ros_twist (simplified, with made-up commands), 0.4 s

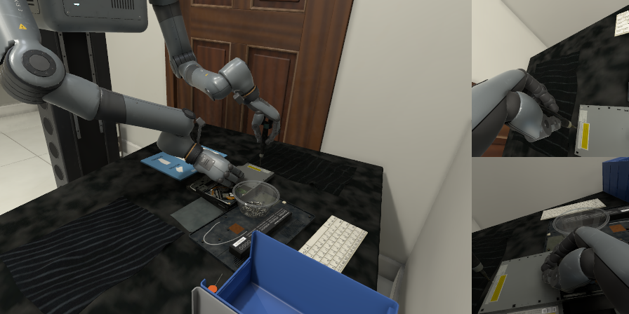R 470 158 533, 25 74 -63, 95 -32 1, 0, tips 17 43 123, 24 54 125, 6 44 71, -13 41 63. L 483 272 625, -6 6 -100, -76 -65 0, 8, tips 17 -34 123, 25 -58 124, 6 -59 124, -14 -43 56. Base. Camera 883 -468 960, -50 74 -44, 81 59 7

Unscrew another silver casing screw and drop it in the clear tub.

right_twist: {linear: {x: 0.001, y: -0.002, z: 0.000}, angular: {x: 0.00, y: 0.00, z: 0.00}}
right_gripper: {position: 0.000}
right_thumb: {thumb_x: 0.000, thumb_y: 0.000, thumb_z: 0.000}
right_index: {index_x: 0.000, index_y: 0.000, index_z: 0.000}
right_middle: {middle_x: 0.000, middle_y: 0.000, middle_z: 0.000}
right_ring: {ring_x: 0.000, ring_y: 0.000, ring_z: 0.000}
left_twist: {linear: {x: 0.000, y: 0.001, z: 0.001}, angular: {x: -0.08, y: 0.03, z: -2.08}}
left_gripper: {position: 0.000}
left_thumb: {thumb_x: 0.000, thumb_y: 0.000, thumb_z: 0.000}
left_index: {index_x: 0.000, index_y: 0.000, index_z: 0.000}
left_middle: {middle_x: 0.000, middle_y: 0.000, middle_z: 0.000}
left_ring: {ring_x: 0.000, ring_y: 0.000, ring_z: 0.000}
cmd_vel: {linear: {x: 0.000, y: 0.000}, angular: {z: 0.000}}
